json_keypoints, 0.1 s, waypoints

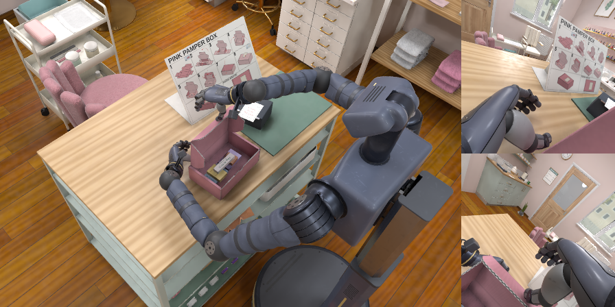R 589 89 1128, 24 9 -97, 91 33 26, 60, tips 15 10 124, 21 84 125, 4 84 125, -12 85 122, -27 87 110. L 641 125 894, -7 -86 -50, -100 8 0, 52, tips 15 -13 124, 21 -80 125, 4 -80 125, -12 -80 122, -28 -83 109. Base. Camera -128 748 2233, 40 -43 -81, -71 -71 3
{"right": {"points": [559.6, 78.2, 1244.3, 552.5, 76.0, 1118.1, 624.7, 102.4, 1138.7], "thumb": [15.1, 9.7, 124.3], "index": [21.2, 84.2, 125.3], "middle": [3.8, 84.2, 125.2], "ring": [-12.4, 84.5, 121.9], "little": [-27.4, 86.9, 109.6]}, "left": {"points": [649.7, 228.9, 953.7, 605.1, 128.1, 894.3, 676.8, 122.2, 894.0], "thumb": [15.0, -13.1, 124.3], "index": [20.7, -80.1, 125.4], "middle": [4.2, -79.9, 124.8], "ring": [-12.3, -80.5, 122.0], "little": [-27.5, -82.6, 109.4]}, "base": [0.0, 0.0, 0.000]}

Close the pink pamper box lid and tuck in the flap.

{"right": {"points": [483.9, 68.8, 1204.6, 474.6, 68.7, 1078.4, 547.1, 95.6, 1098.3], "thumb": [15.3, 8.7, 124.3], "index": [21.2, 84.4, 125.3], "middle": [3.9, 84.4, 125.2], "ring": [-12.4, 84.7, 121.9], "little": [-27.4, 86.9, 109.7]}, "left": {"points": [648.4, 228.7, 954.1, 604.6, 127.6, 894.7, 676.1, 122.2, 894.5], "thumb": [15.1, -13.2, 124.3], "index": [20.7, -79.8, 125.3], "ring": [-12.3, -80.7, 122.1], "little": [-27.5, -81.9, 109.3]}}
